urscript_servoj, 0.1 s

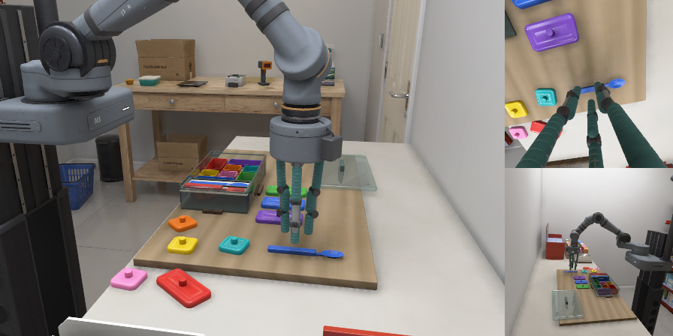R joints 39 -32 51 89 -12 47 40, 598 -154 62, 0 0 -100, 87 50 0, 33. Torso joints 862. Base. Camera 644 -830 409, -17 93 -33, 98 18 0
servoj([0.6842, -0.5530, 0.8886, 1.5537, -0.2144, 0.8192, 0.7043])
rq_move(189)
set_torso([0.862])
set_base([0.000, 0.000, 0.0000])

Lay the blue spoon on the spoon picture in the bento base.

servoj([0.6798, -0.5469, 0.9402, 1.5393, -0.2018, 0.7743, 0.7155])
